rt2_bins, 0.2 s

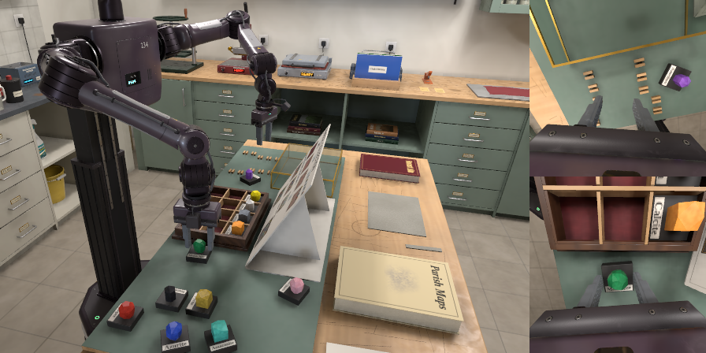R 532 -295 49, -1 0 -100, 96 27 -1, 50. L 451 289 123, 0 0 -100, -15 -99 0, 50. Base. Camera 1021 -993 673, -36 82 -45, 91 41 2

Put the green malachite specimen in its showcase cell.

0 128 128 124 128 128 128 139 128 128 128 128 128 128 138 128 128 128
